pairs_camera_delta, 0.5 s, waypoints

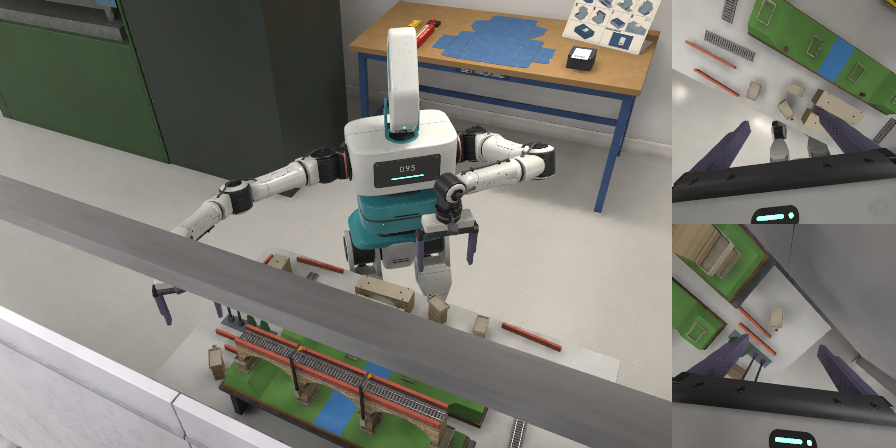R -388 251 1638, 7 76 65, -99 14 -6, 128. L 302 107 1653, 7 76 64, -99 14 -6, 128. Base. Camera 1444, -8 -76 -64

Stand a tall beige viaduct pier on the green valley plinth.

R: position x=-1 y=-1 z=+1 rotation rx=-0.2 ry=+0.0 rz=+0.0 | L: position x=-1 y=+0 z=+1 rotation rx=+0.0 ry=+0.1 rz=-0.1 | base forward=+0 left=+0 turn_left=+5.1
